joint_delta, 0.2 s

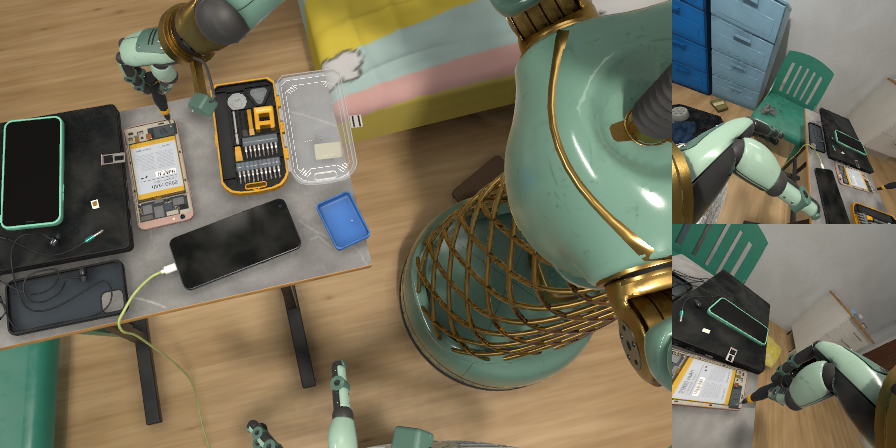R joints 141 7 2 88 -65 -24 78, 524 -250 120, 9 -3 -100, 87 -48 10, 5, tips 13 30 104, 20 47 105, 5 48 106. L joints 170 22 -14 120 -109 30 150, 425 166 212, 19 -87 -45, -88 -35 32, 81, tips 13 10 103, 18 -89 104, 3 -89 105. Torso joints 419. Camera 398 200 853, -7 -29 -95, -97 22 0

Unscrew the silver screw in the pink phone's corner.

R439415499385617311637495t500510497i499495498m500495498 L499501500500500500498500
